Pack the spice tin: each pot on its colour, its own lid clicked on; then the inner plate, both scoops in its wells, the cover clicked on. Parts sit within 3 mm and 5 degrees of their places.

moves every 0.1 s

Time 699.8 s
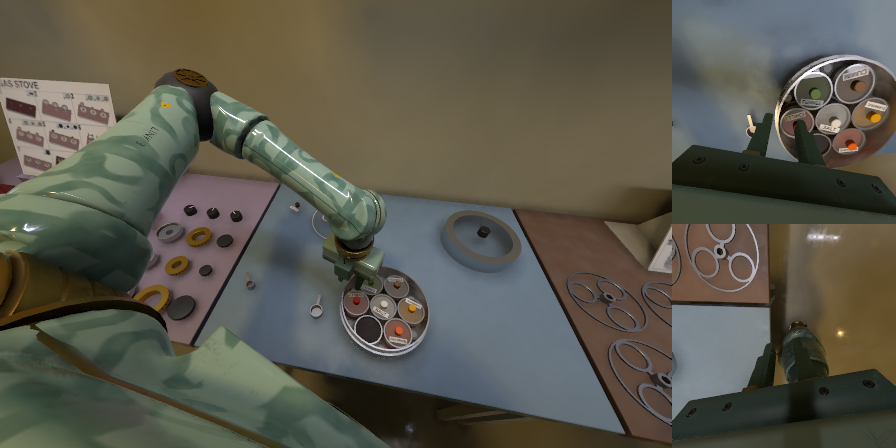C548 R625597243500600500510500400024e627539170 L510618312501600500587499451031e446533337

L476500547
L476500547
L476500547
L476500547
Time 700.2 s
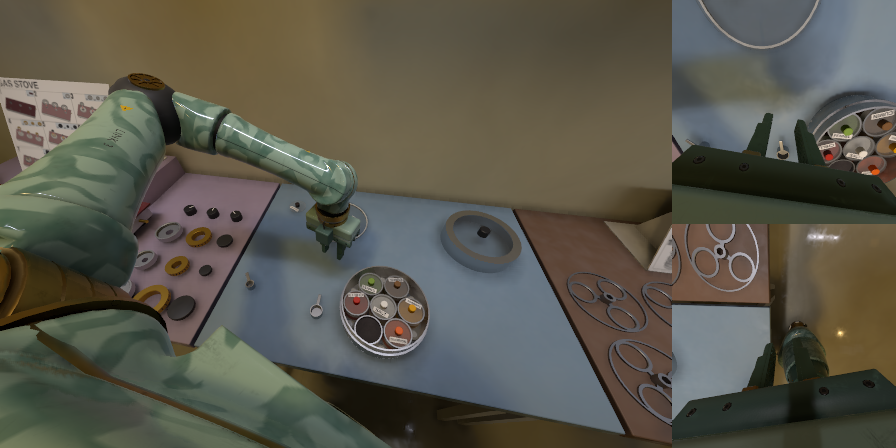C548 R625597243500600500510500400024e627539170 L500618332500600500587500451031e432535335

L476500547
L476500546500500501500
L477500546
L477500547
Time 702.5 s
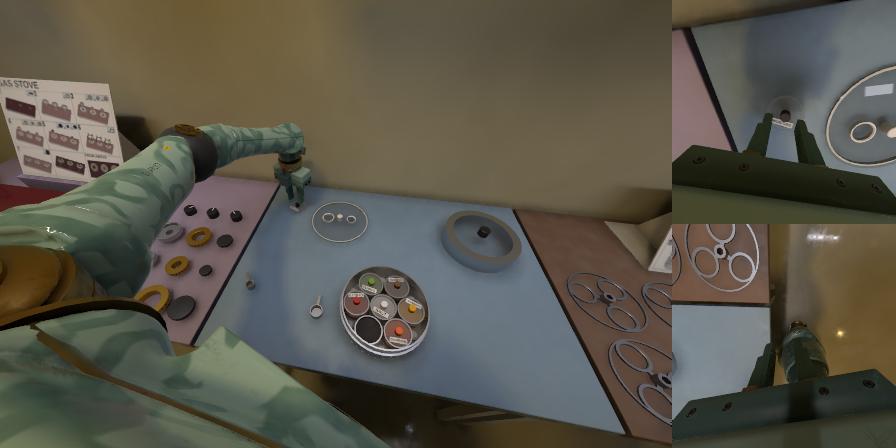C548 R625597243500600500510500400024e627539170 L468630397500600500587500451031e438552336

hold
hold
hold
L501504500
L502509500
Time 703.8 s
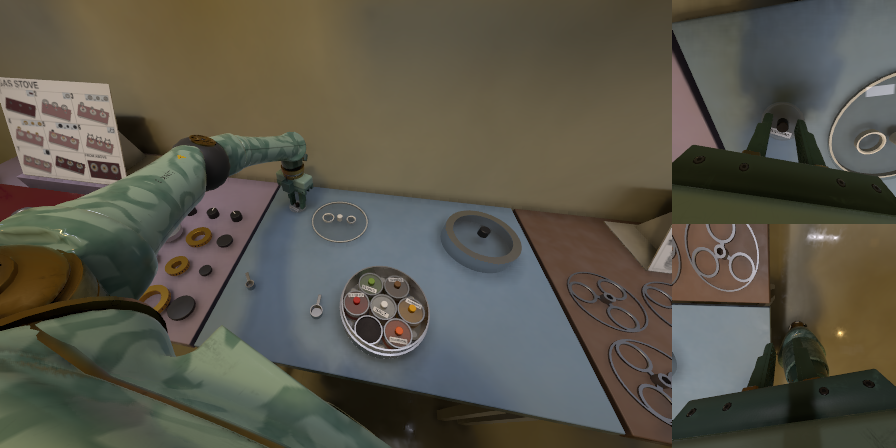C548 R625597243500600500510500400024e627539170 L469636398500600500587500451031e442556335

hold
hold
L500499499
hold
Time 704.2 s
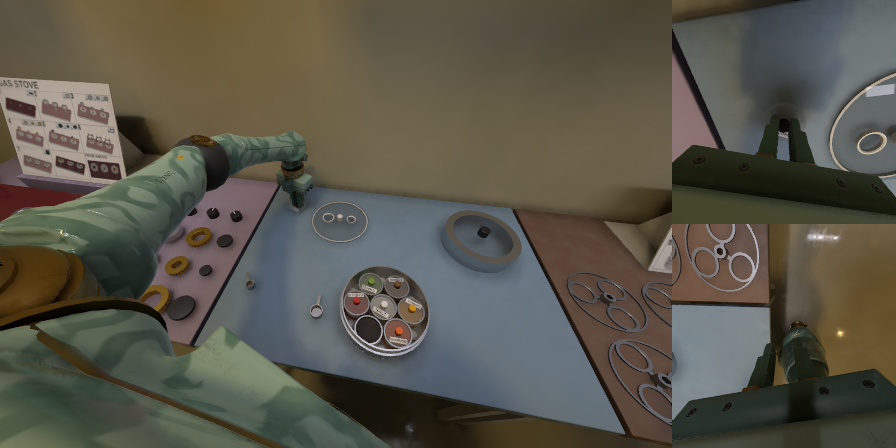C548 R625597243500600500510500400024e627539170 L469636398500600500587500451014e442556335

hold
hold
L500492499
L501483498
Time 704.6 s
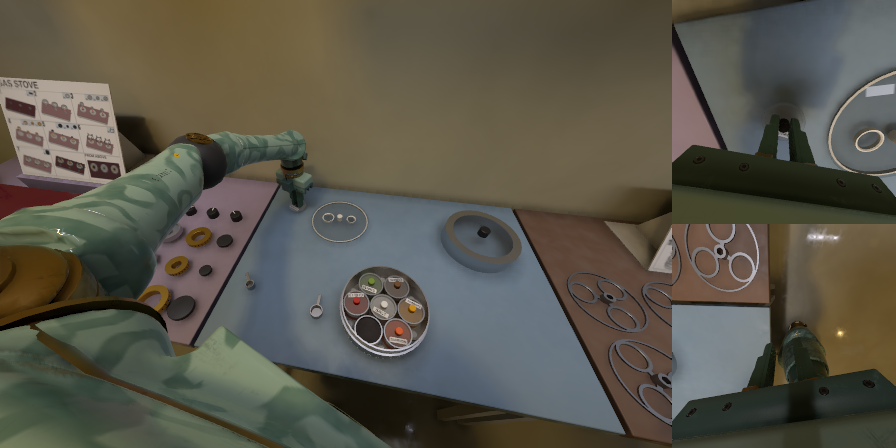C548 R625597243500600500510500400024e627539170 L469635397500600500587500451014e441555335

L504474492e483478502
L507468485
L512467473
L517470463
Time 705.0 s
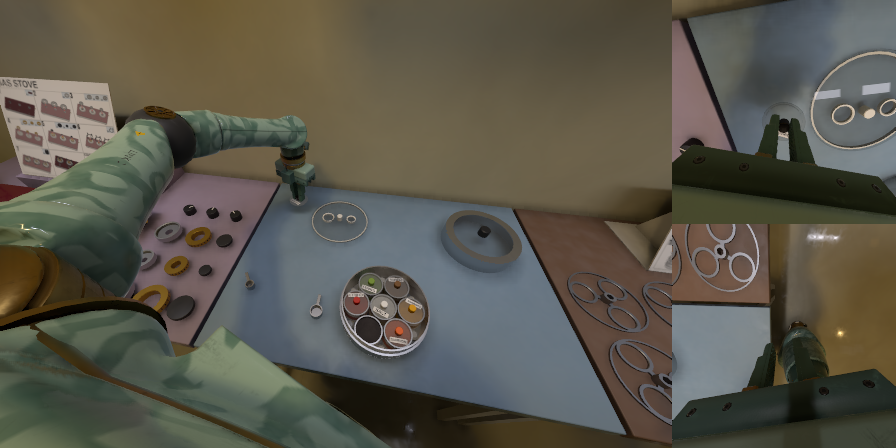C548 R625597243500600500510500400024e627539170 L473621389500600501587500451014e432545335

L522477455
L524485451499500500500
L524492449
L524495449e495490498
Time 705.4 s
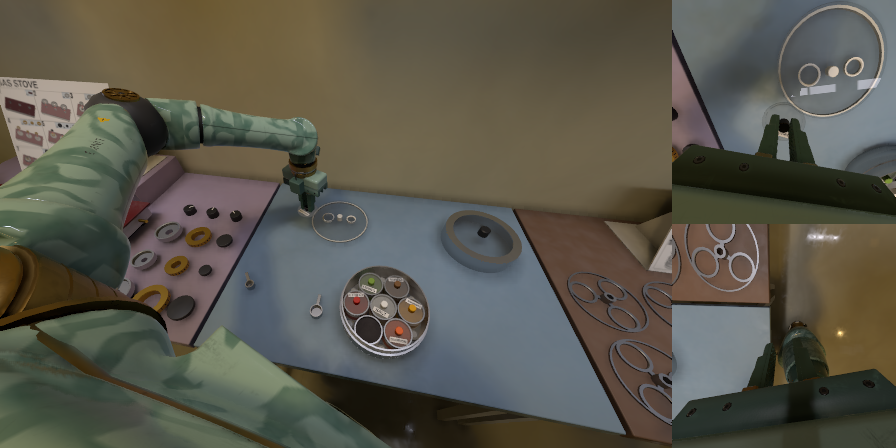C548 R625597243500600500510500400024e627539170 L483616369500600501587500451014e424538333

L524498450e502489500
L525499449e505491501
L525499448500500500500
L525500448
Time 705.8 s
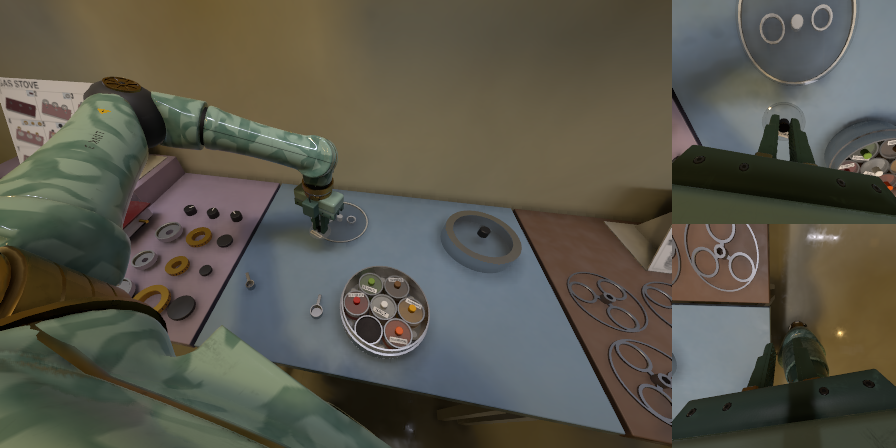C548 R625597243500600500510500400024e627539170 L493616347500600501587501451014e426535334

L525500449
L525500450
L525499449
L525499449499500499500
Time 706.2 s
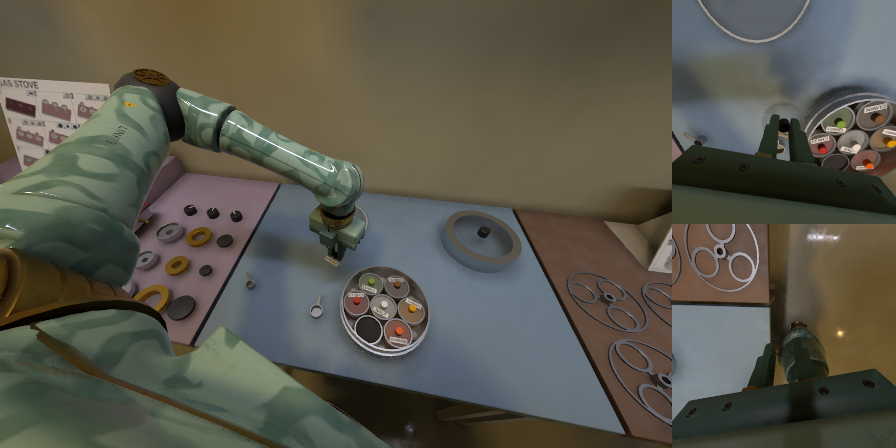C548 R625597243500600500510500400024e627539170 L502616329499600501587501451014e436533336

L525500449
L524500449
L524500450500500499500
L524501450
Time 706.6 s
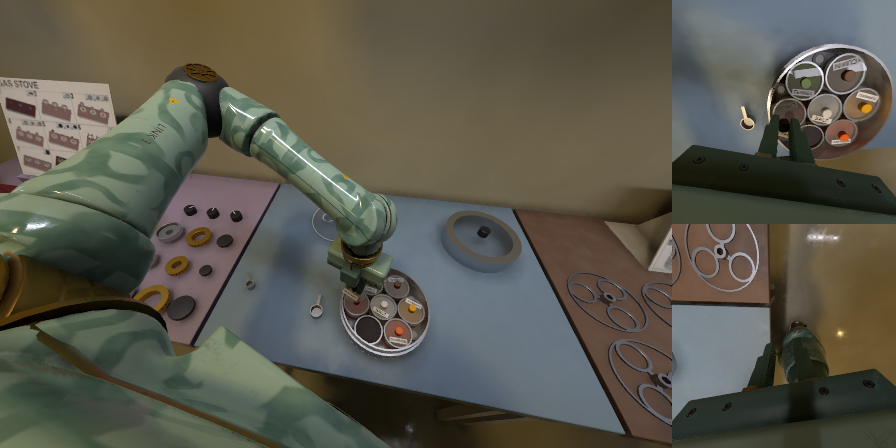C548 R625597243500600500510500400024e627539170 L513616305500600500587500451014e453532337

L522503455
L518503464
L511504476
L506504486
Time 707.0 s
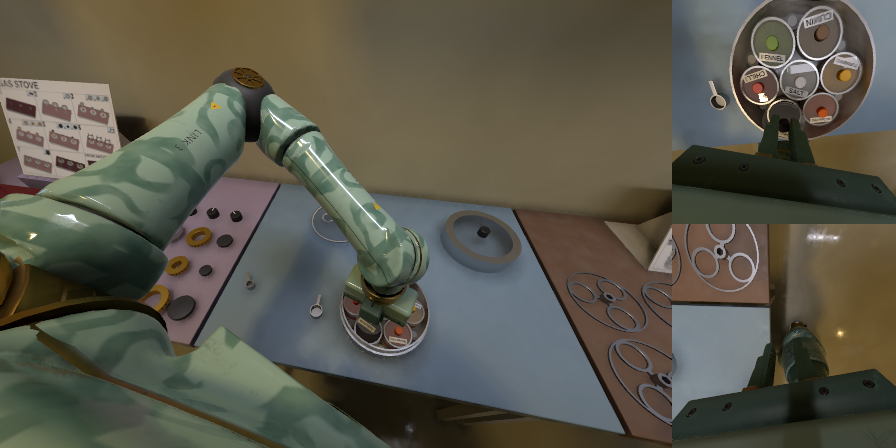C548 R625597243500600500510500400024e627539170 L519617292500600500587500451014e469532334

L502504494
hold
L500501500
hold
hold
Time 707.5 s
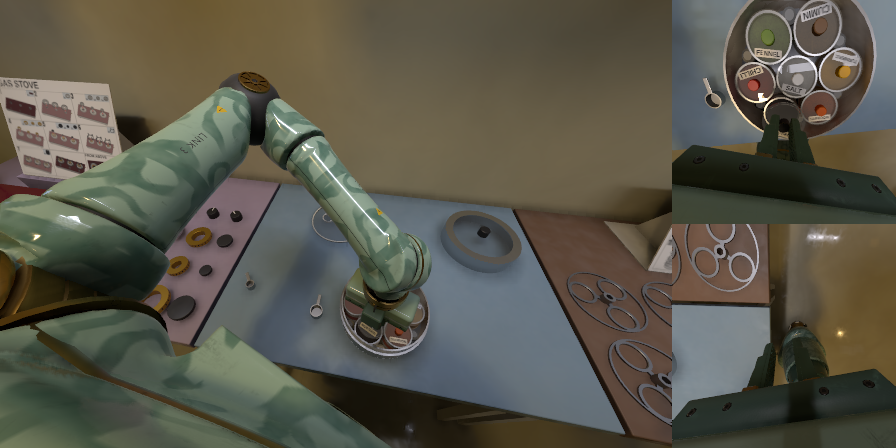C548 R625597243500600500510500400024e627539170 L520619291500600500587500451014e471533334

hold
L498502500
L498505500
L498509499
L499512499
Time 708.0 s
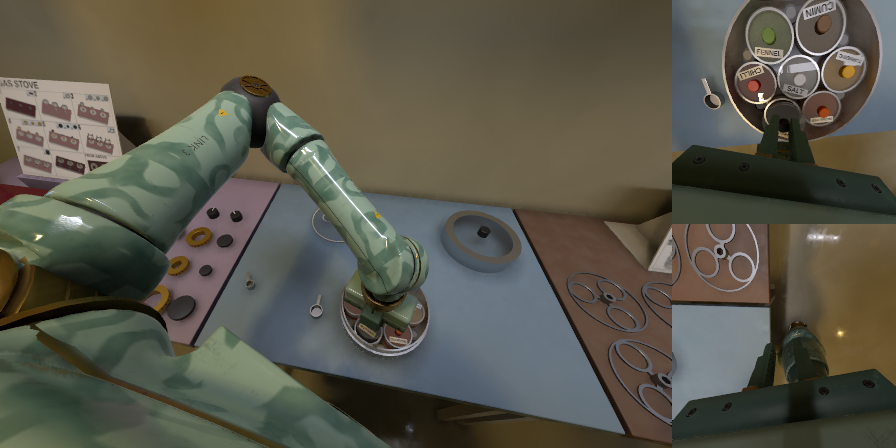C548 R625597243500600500510500400024e627539170 L520621291500600500587500451014e471535334

L499512499
L498511499
L498511499
L499510499
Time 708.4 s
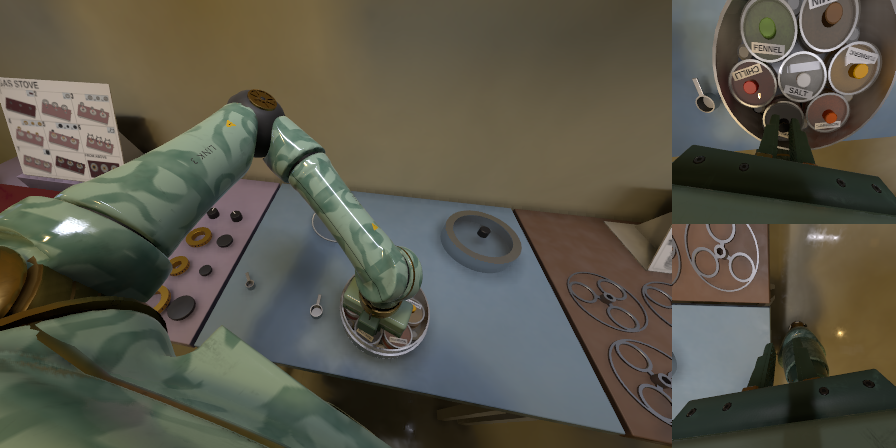C548 R625597243500600500510500400024e627539170 L519625290500600500587500451014e471539334

L500510499
L500512500
L500512500
L500510500
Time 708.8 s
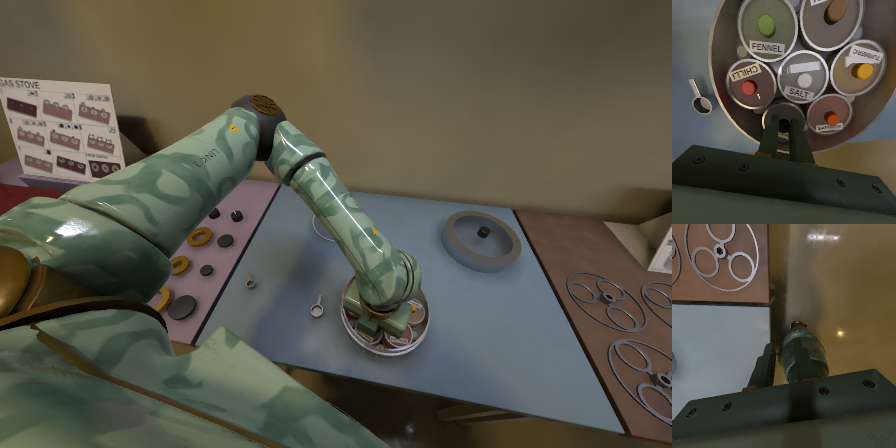C547 R626597243500600500510500400024e627539171 L520627291500600500587500451014e472540334

L500504500
L500497500
L500492501
L500489501
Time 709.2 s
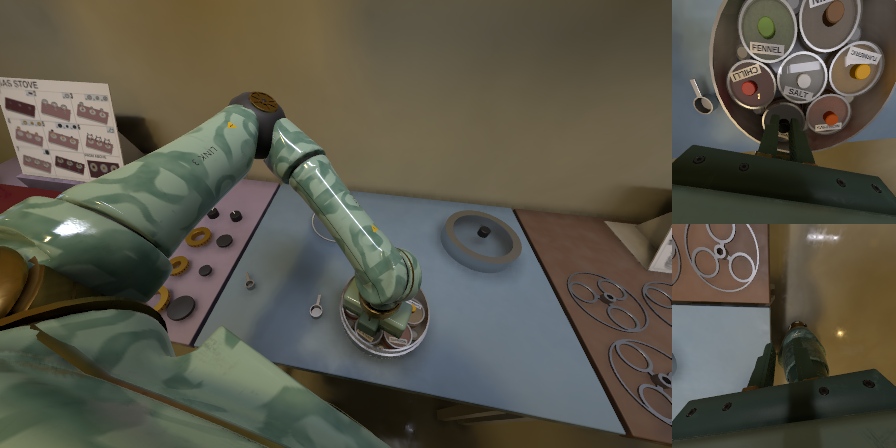C548 R625597243500600500510500400024e627539170 L519626290500600500587500451014e471539334

L499491500
hold
L500498500
hold
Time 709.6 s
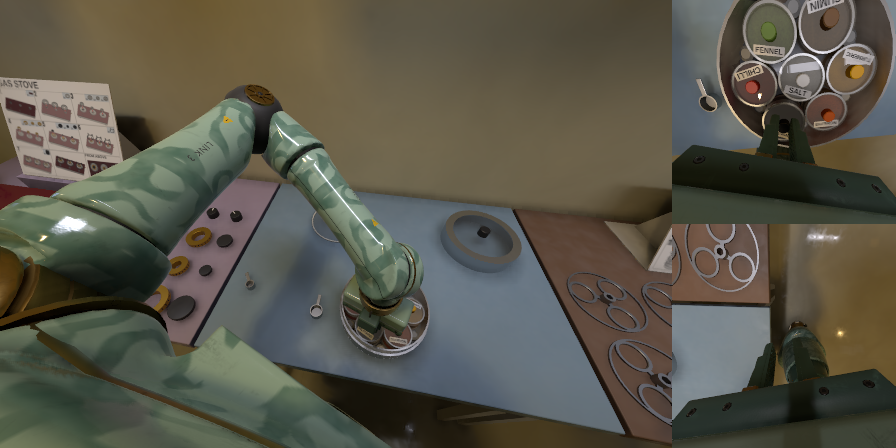C548 R625597243500600500510500400024e627539170 L519624291500600500587500451014e471537334

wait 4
L499500499
hold
hold
hold
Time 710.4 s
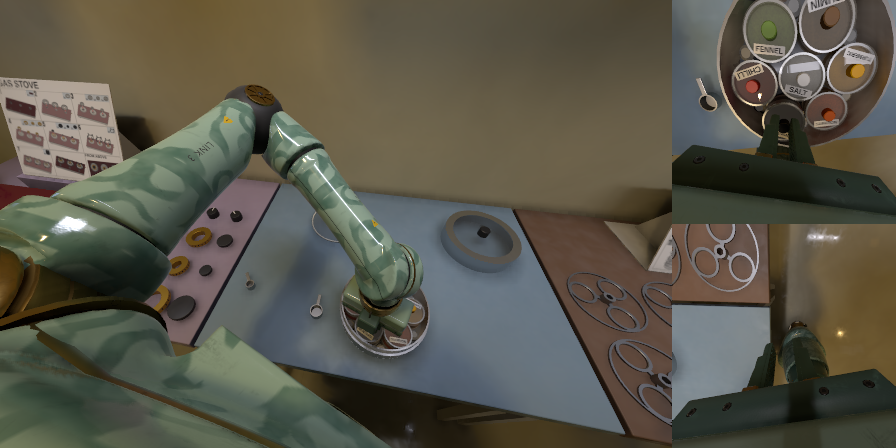C548 R625597243500600500510500400024e627539170 L519624291500600500587500451014e471537334

L499505500
L499510499
L499509499
L500504500500500500510
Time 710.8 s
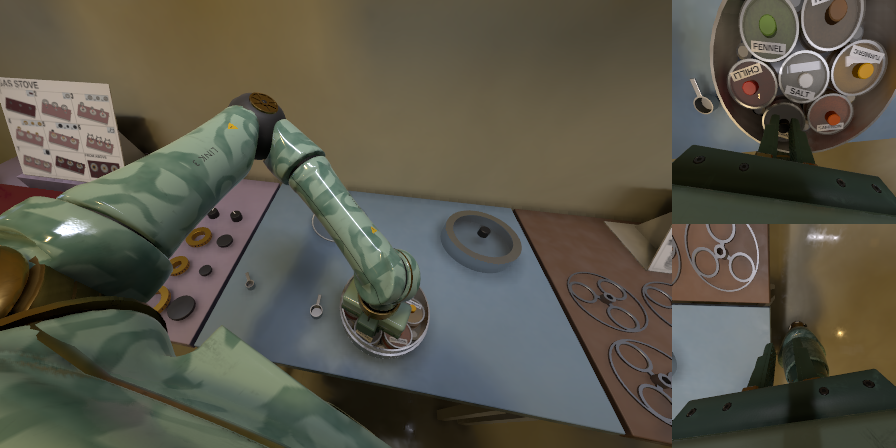C548 R625597243500600500510500400024e627539170 L519627290500600500587500451014e471540334

hold
hold
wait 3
L499500499
L498499498500500500476
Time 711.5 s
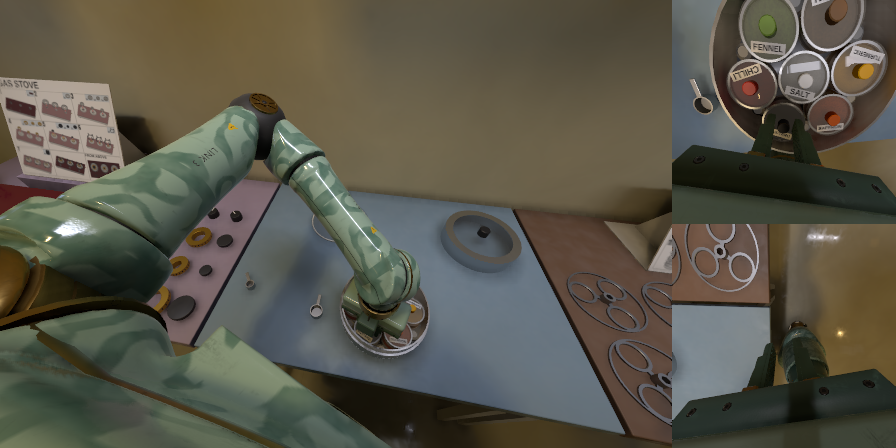C548 R625597243500600500510500400024e627539170 L519627290500600500587500451024e471540334

hold
hold
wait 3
L499498499
L499496499
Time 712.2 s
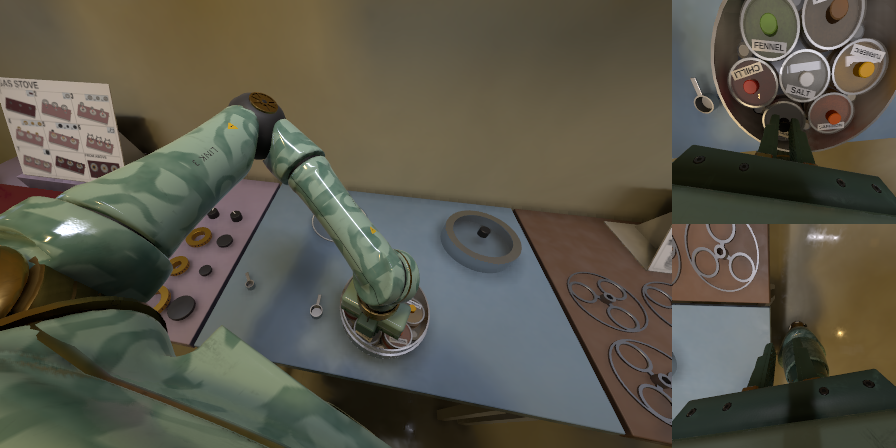C548 R625597243500600500510500400024e627539170 L519627290500600500587500451014e471539334

L500496500
L500498500
L500500500
L500502500
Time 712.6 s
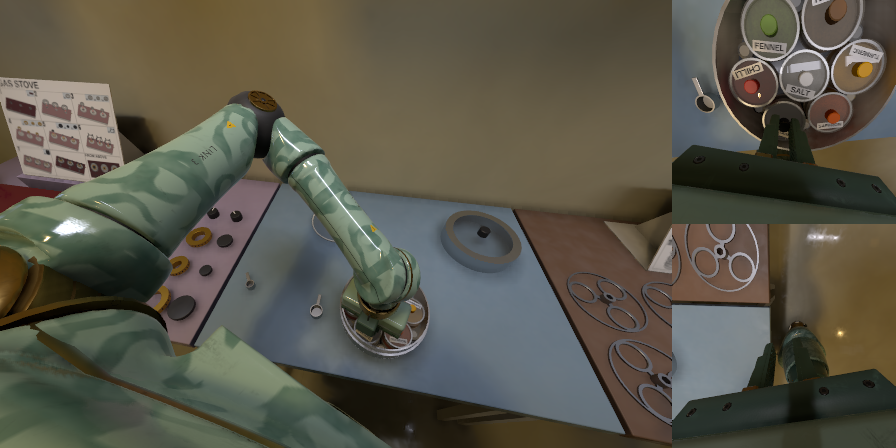C548 R625597243500600500510500400024e627539170 L519626290500600500587500451014e471539334

hold
L500501500500500500510
hold
hold
hold
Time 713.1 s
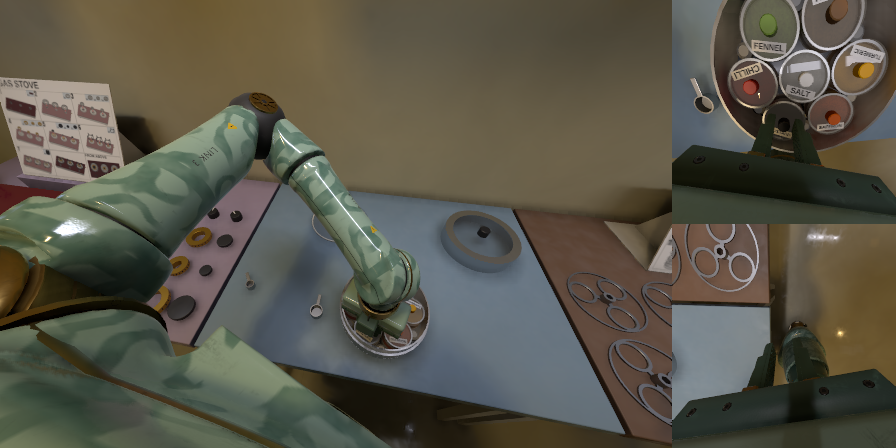C548 R625597243500600500510500400024e627539170 L519627290500600500587500451024e471539334

L500489500
L499479502500501500506
L497477515500505500500
L495482531500509500500
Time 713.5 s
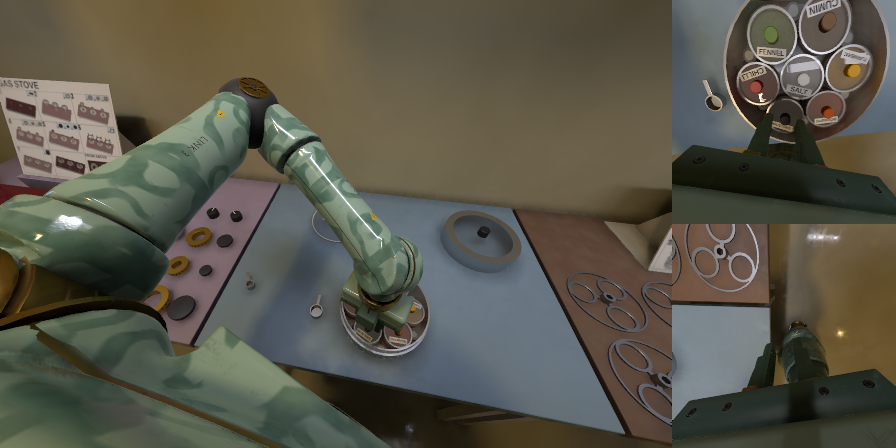C548 R625597243500600500510500400024e627539170 L519621291500600500586500450030e468534335

L493490543500513500500
L492496550500516501500
L492500551500517501500
L492500551500517500500
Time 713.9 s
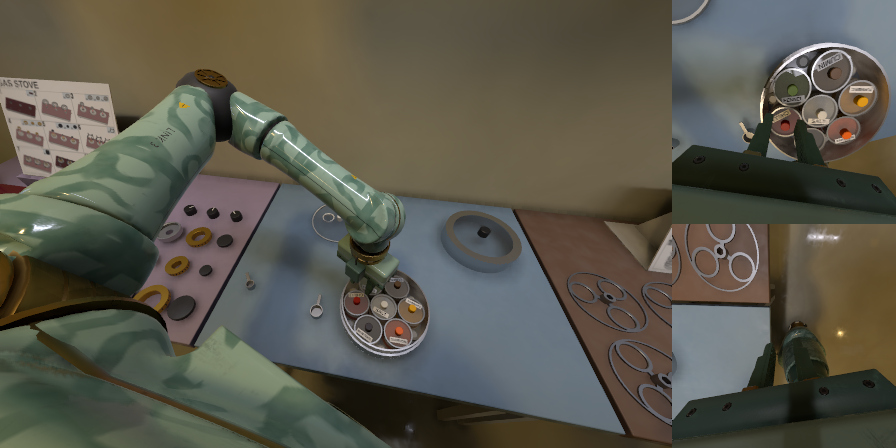C548 R625597243500600500510500400024e627539170 L516618313500600500573500431030e454534337

L492500550500517500500
L492500551500517501500
L492500551501517501500
L492500551501517500500
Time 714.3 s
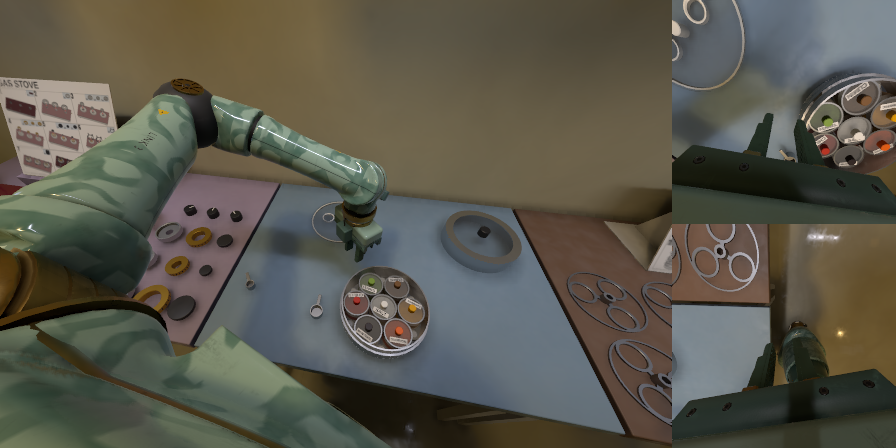C548 R625597243500600500510500400024e627539170 L513618334500600499554500416030e445537337

L492500551500517500500
L492501551500517500500
L492502551501517500500
L492504550501517500500
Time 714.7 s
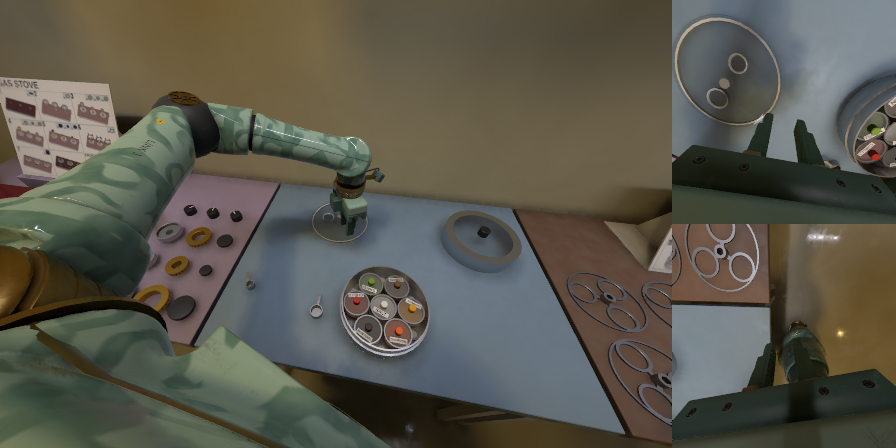C548 R625597243500600500510500400024e627539170 L510618356500600499531499405030e443541337

L493507549501517500500
L493510547500516500500
L494515541501517500500
L496519531501516500500
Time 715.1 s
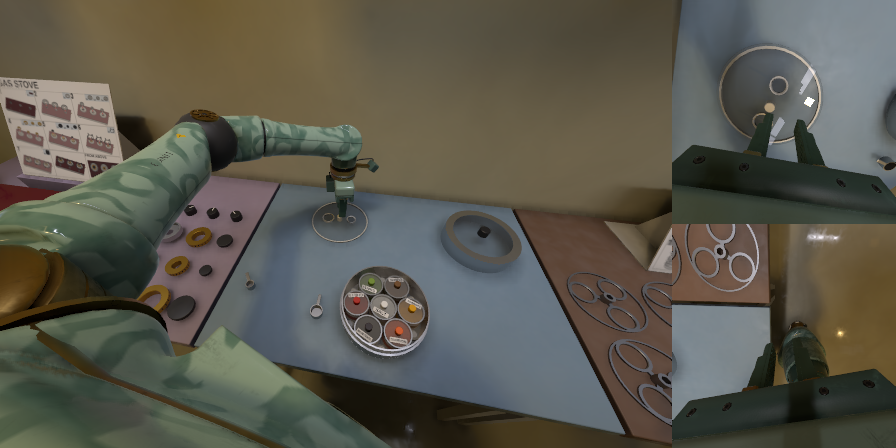C548 R625597243500600500510500400024e627539170 L506622376500600499507499400030e449548337

L498518518501513500500
L500513507501509500500
L501507502
L500503501
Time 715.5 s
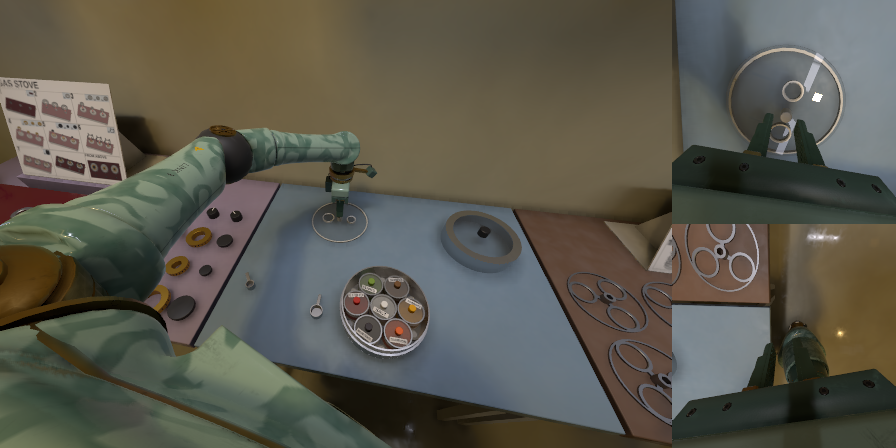C548 R625597243500600500510500400024e627539170 L506628381500600500493500400030e453553336

hold
hold
L500500499
hold
L500501499
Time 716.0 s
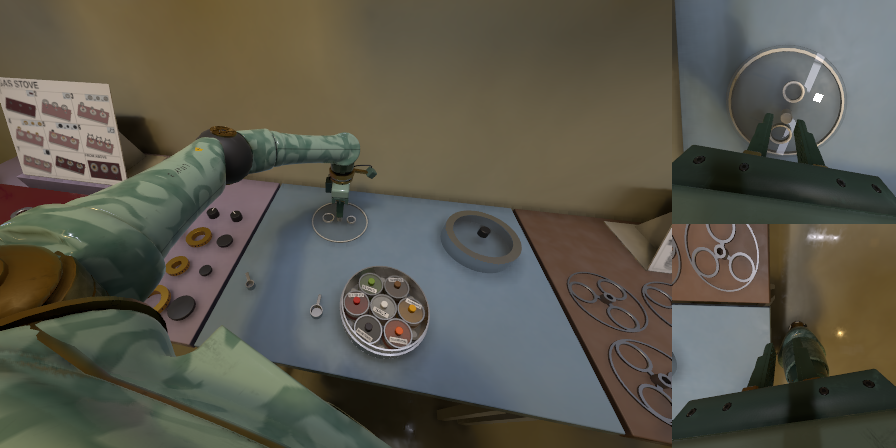C548 R625597243500600500510500400024e627539170 L506629381500600500493500400030e453553336

L500505498
L500510497
L499514497
L499515499
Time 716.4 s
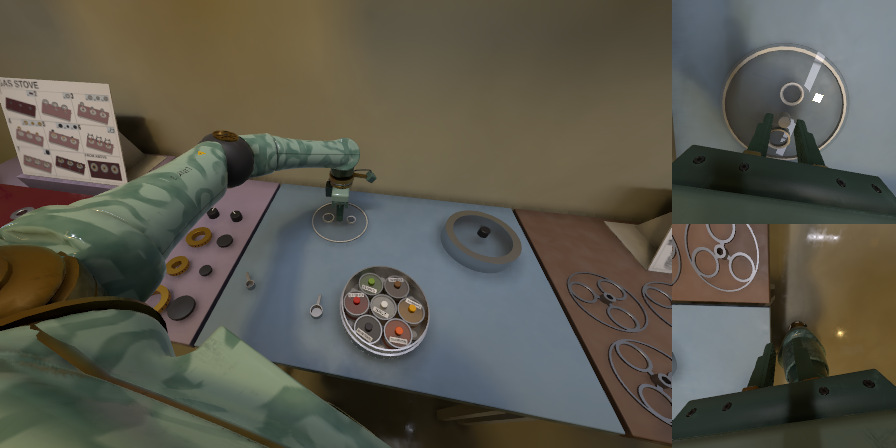C548 R625597243500600500510500400024e627539170 L506633380500600500493500400030e453555336

L500511500
L501506500
L500502499
hold
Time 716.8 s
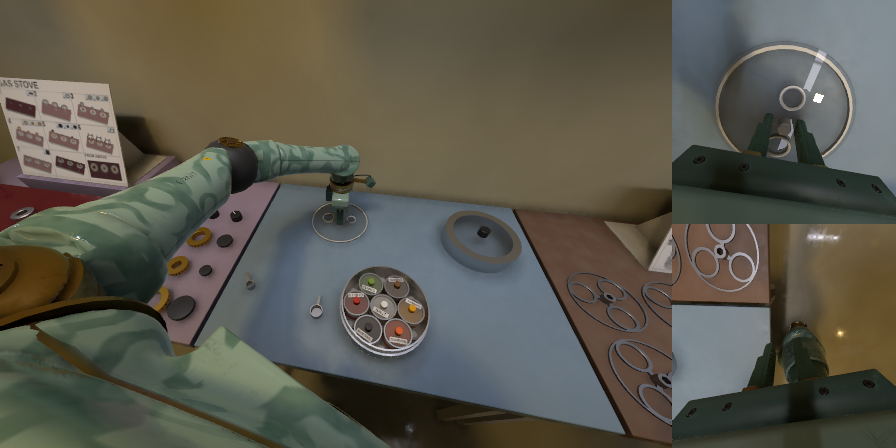C548 R625597243500600500510500400024e627539170 L506636380500600500493500400030e454557335

hold
L500500500500500500469
hold
hold
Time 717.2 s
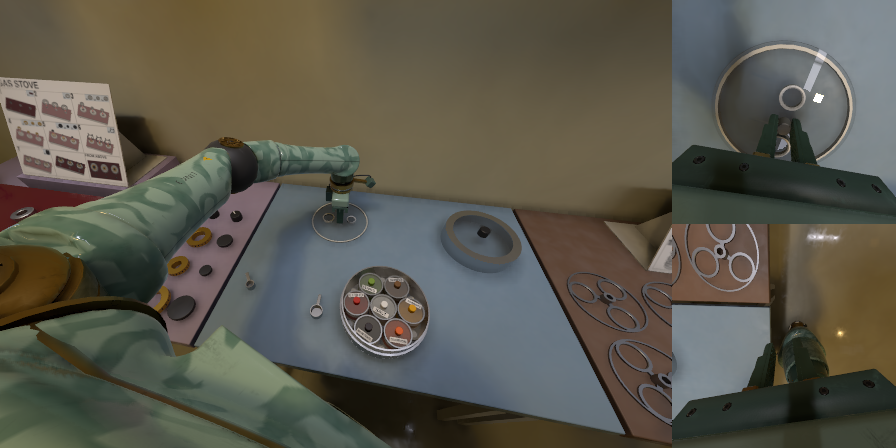C548 R625597243500600500510500400024e627539170 L506636380500600500493500400017e455557335

L499499500
hold
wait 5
L500498499
hold
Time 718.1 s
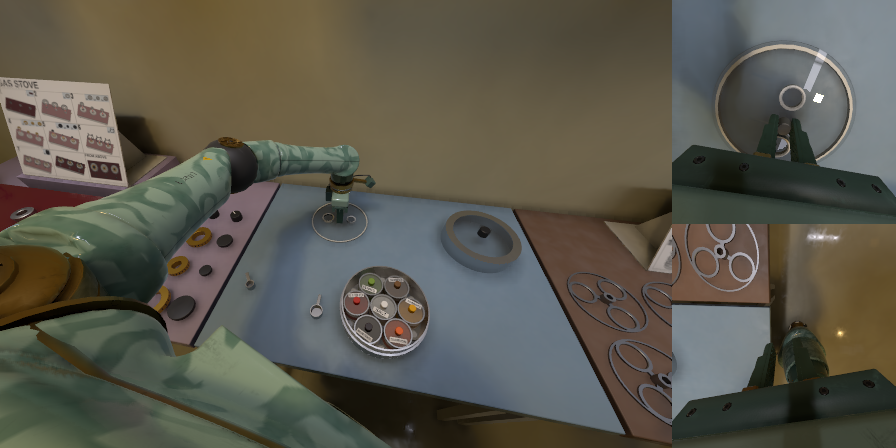C548 R625597243500600500510500400024e627539170 L506636380500600500493500400017e454557335

L500499500
hold
L500498499
L500491499
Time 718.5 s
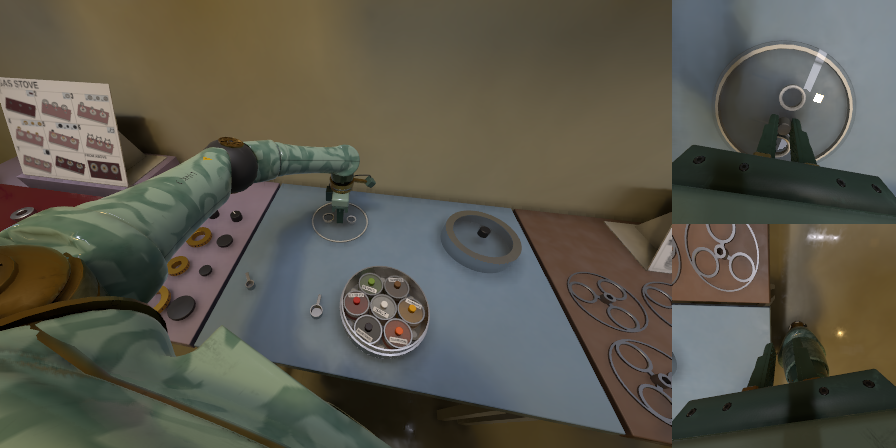C548 R625597243500600500510500400024e627539170 L506636380500600500493500400017e454557335

L500483497
L503474491500501499500
L505468484
L509467472e486476504
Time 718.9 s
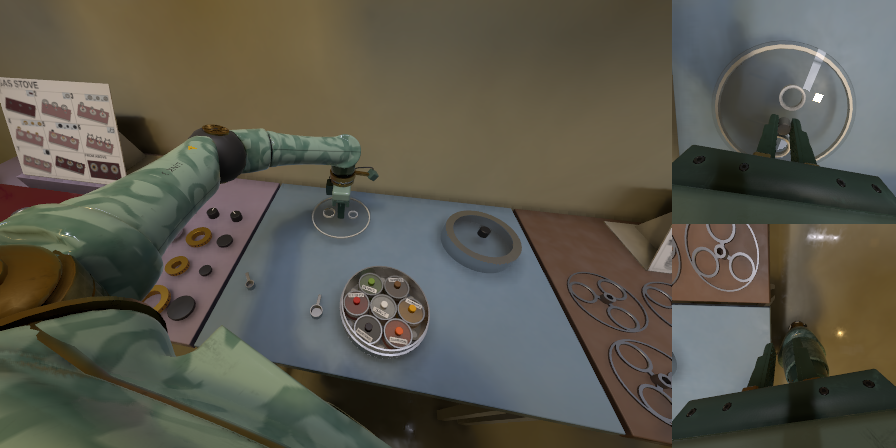C548 R625597243500600500510500400024e627539170 L507626377501600501492501400017e449551336

L512471461
L514478454
L515485450499501500500
L515491448
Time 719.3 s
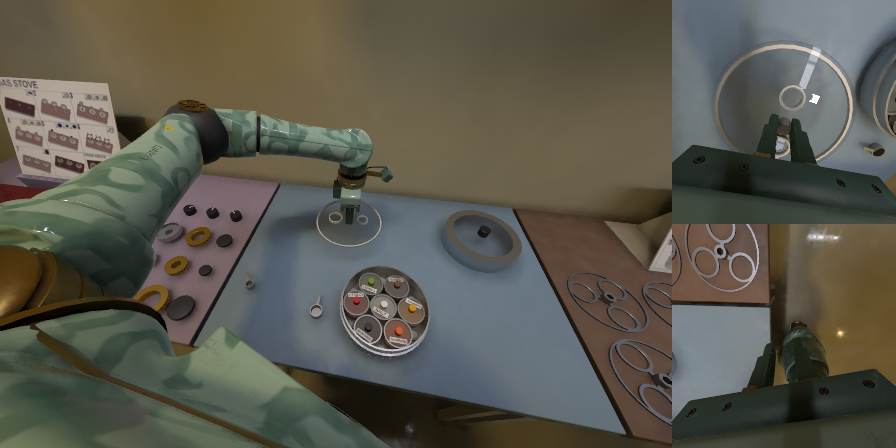C548 R625597243500600500510500400024e627539170 L512617361500600501492501400017e445543337

L515494448
L516497447
L516499447500501500500
L517499446
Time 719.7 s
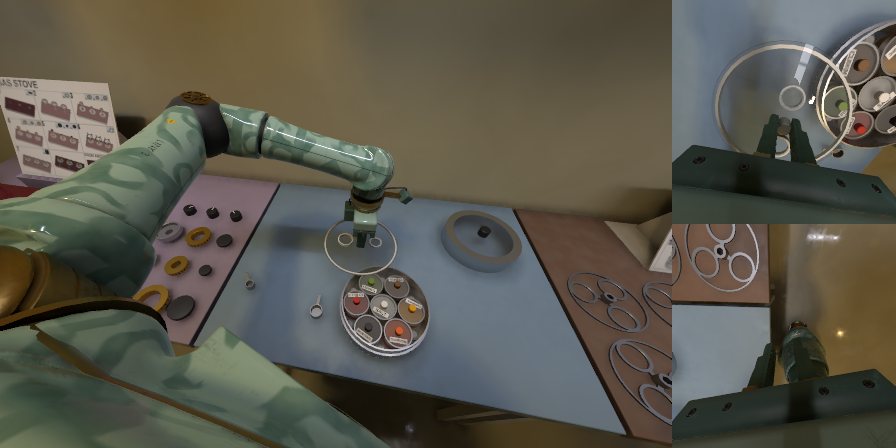C548 R625597243500600500510500400024e627539170 L519615337500600501491501400017e449540337

L516499447
L516500447499501500500
L515501448
L513502455
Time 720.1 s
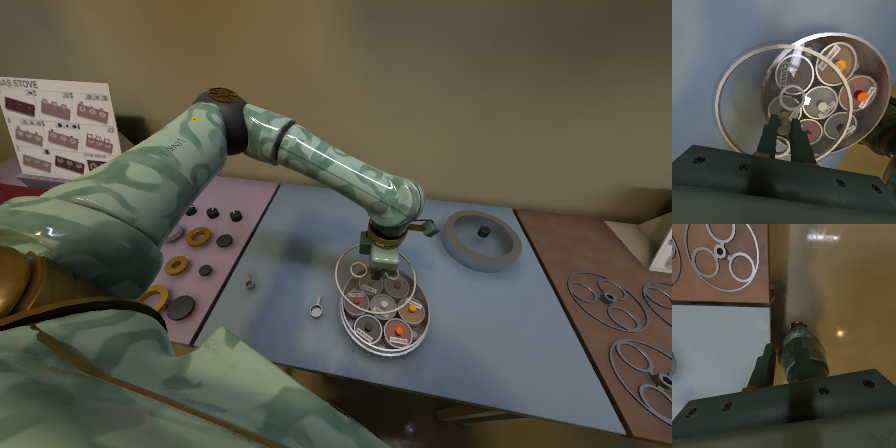C548 R625597243500600500510500400024e627539170 L525616314500600500490500400017e460539336

L511503463500501499500
L507504474
L504504484
L502503493
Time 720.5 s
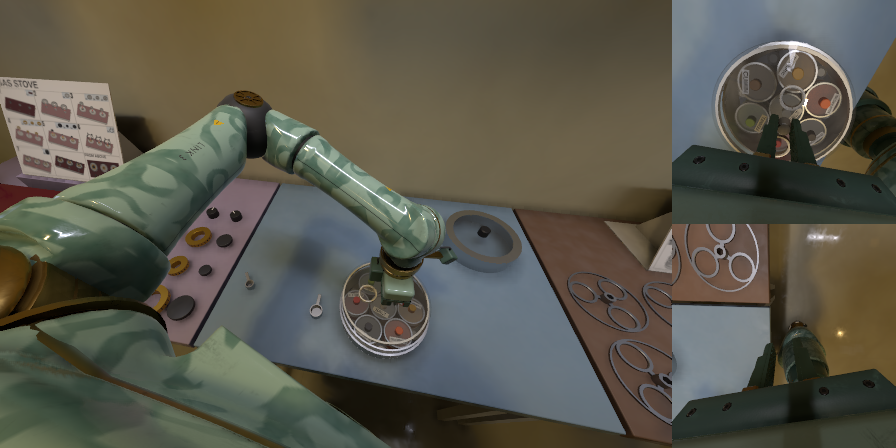C548 R625597243500600500510500400024e627539170 L529617303500600500489501401017e468540335

L500502498
hold
hold
hold
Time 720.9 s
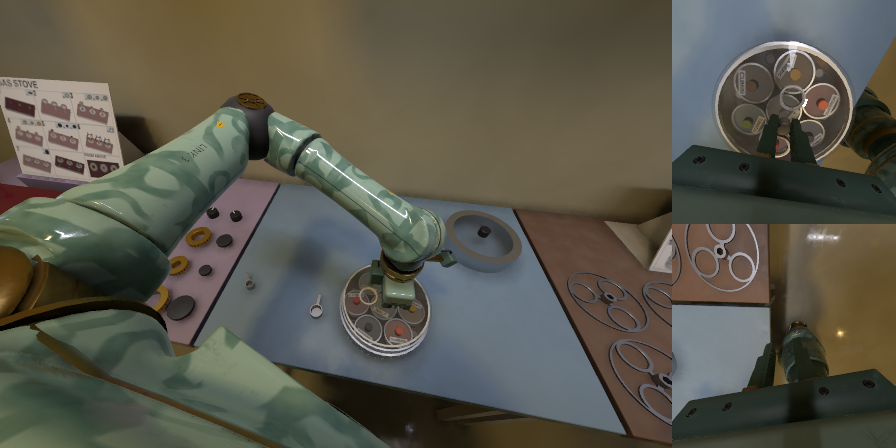C548 R625597243500600500510500400024e627539170 L529618302500600500489500401017e468540335

L500502500500501501500
L500505500500502501500
L499507499500502500500
L499506499
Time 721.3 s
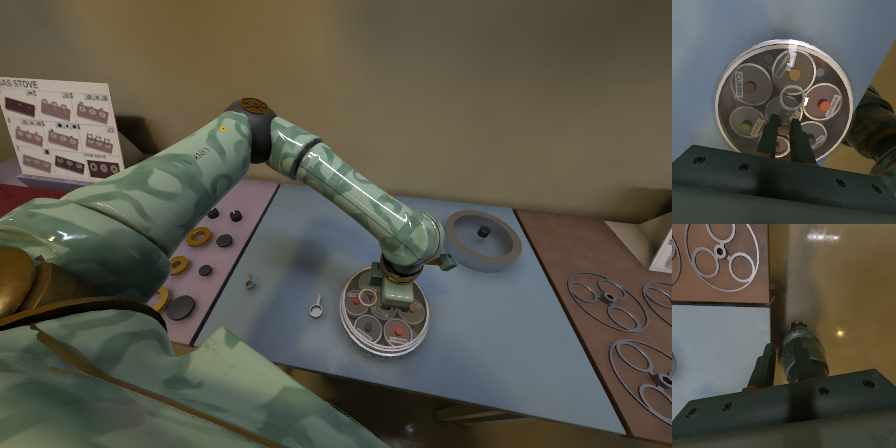C548 R625597243500600500510500400024e627539170 L529621302500600500487500401017e468542335

L500503500
L500502500500500500510
L500501500500500500508
hold
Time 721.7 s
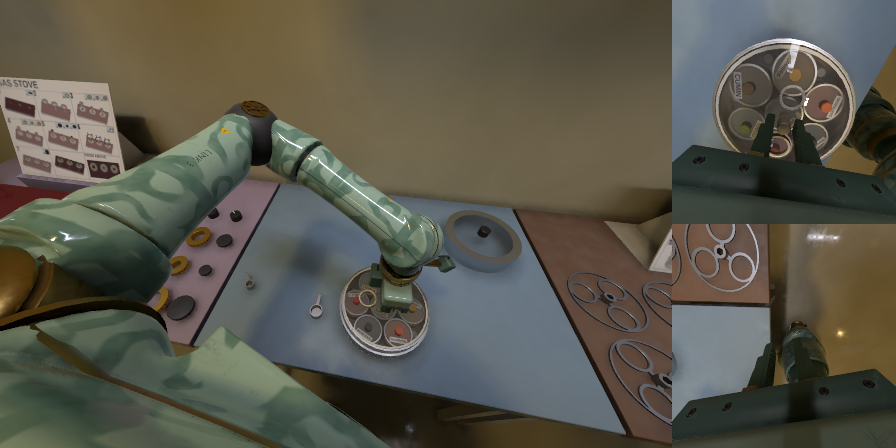C548 R625597243500600500510500400024e627539170 L529621302500600500487500401026e469543335

hold
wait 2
L500488499
L500477499
L500472500
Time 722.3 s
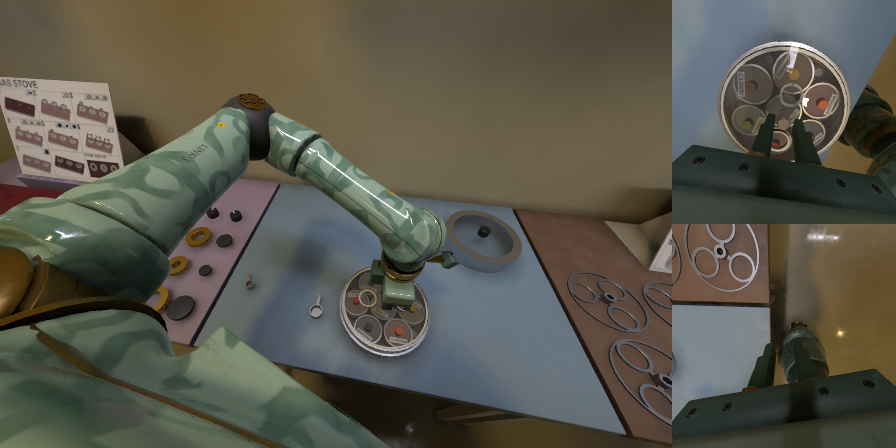C548 R625597243500600500510500400024e627539170 L529618302500600500487500401025e468539335

L499475500
L500484500
hold
hold
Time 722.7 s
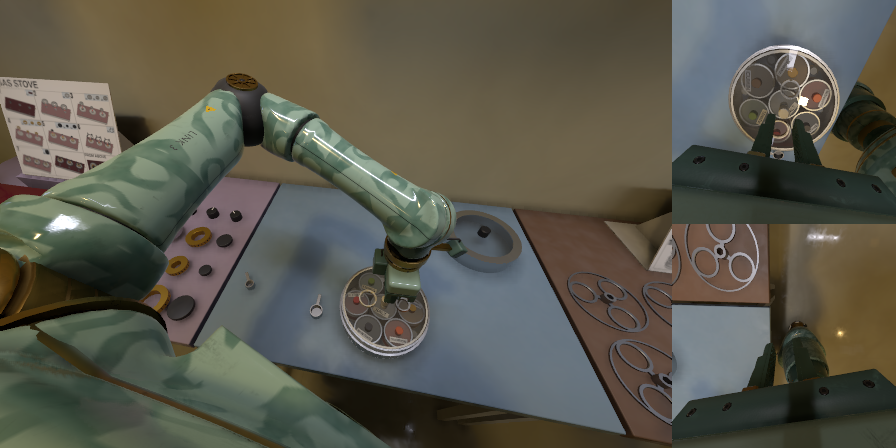C548 R625597243500600500510500400024e627539170 L529610302500600500487500401025e468534335

hold
hold
hold
L499500500
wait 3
B501500504
B502500516
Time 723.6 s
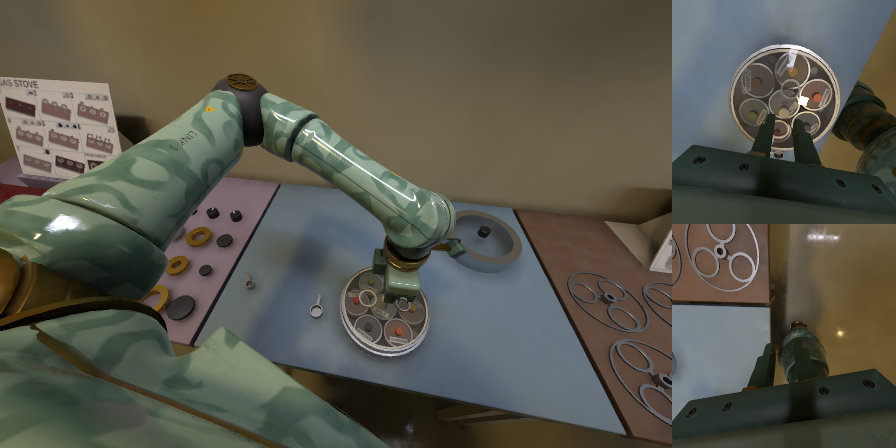C548 R625597243500600500510500400024e627539171 L529610302500600500487500401025e467534335

B504501533
B507501548
B509501560
B509501566
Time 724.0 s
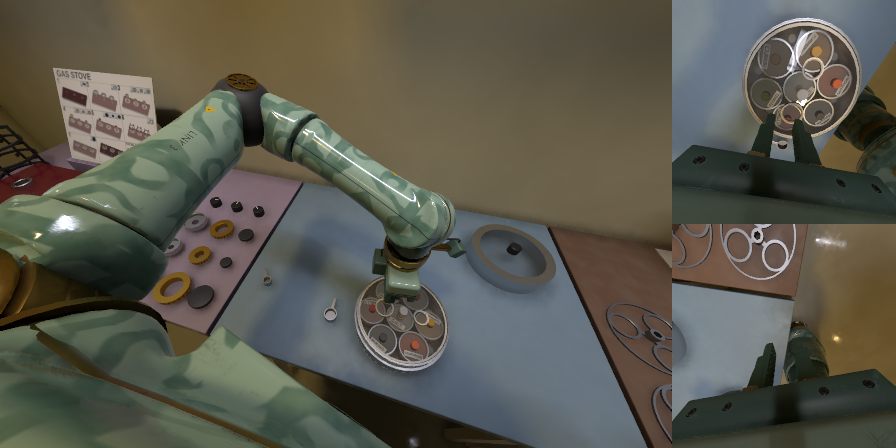C548 R625597243500600500510500400024e628539174 L529610302500600500487500401025e465534335

B509501566
B509500561
B508500553
B505501538
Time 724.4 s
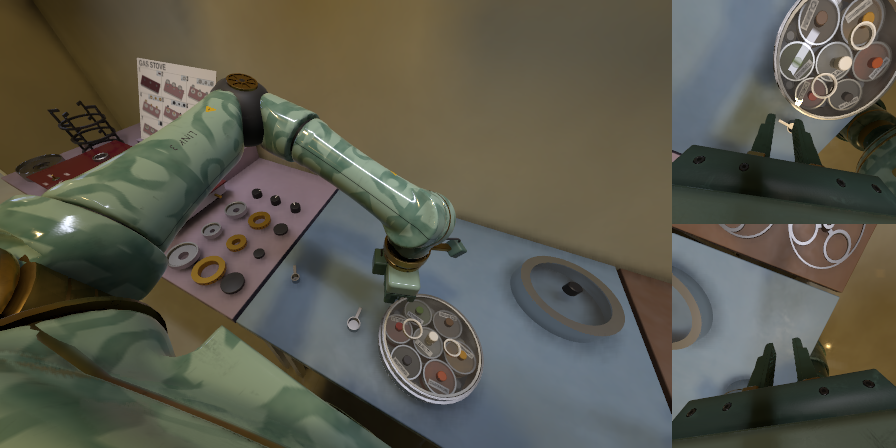C548 R625597243500600500510500400024e628539173 L529610302500600500487500401025e466534335

B503501520
hold
hold
hold
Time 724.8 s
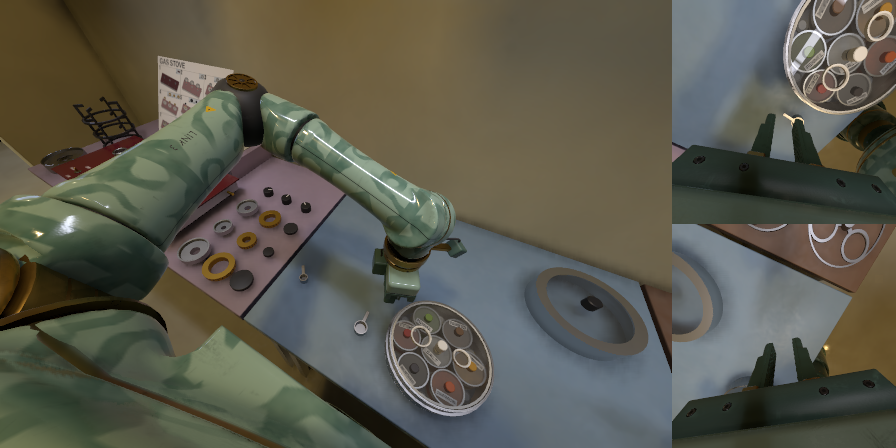C548 R625597243500600500510500400024e627539170 L529610302500600500487500401025e468534335

hold
hold
hold
hold
